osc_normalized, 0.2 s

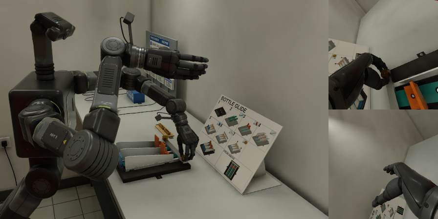R 471 -245 547, 83 54 -11, 54 -84 -8, 96, tips 15 -12 123, 21 106 124, 4 106 125, -13 107 122, -28 104 102. L 533 41 57, 0 0 -100, -40 92 0, 20, tips 16 -27 124, 24 -63 126, 6 -61 125, -10 -43 56, -22 -41 51. Base. Camera 275 -1138 721, 13 93 -35, 99 -13 2

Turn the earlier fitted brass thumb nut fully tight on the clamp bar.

[0.000, 0.000, 0.000, 0.000, 0.000, 0.000, -1.00, 0.000, 0.000, 0.000, 0.000, 0.000, 0.000, 0.000, 0.000, 0.000, 0.000, 0.000, 0.000, 0.000, 0.000, 0.000, -0.003, 0.002, 0.000, -0.007, -0.001, -0.108, 0.89, -0.012, 0.046, 0.019, 0.002, -0.022, 0.007, 0.002, -0.029, 0.021, 0.002, -0.009, -0.003, -0.004, -0.012, -0.011, 0.000, 0.000, 0.000]
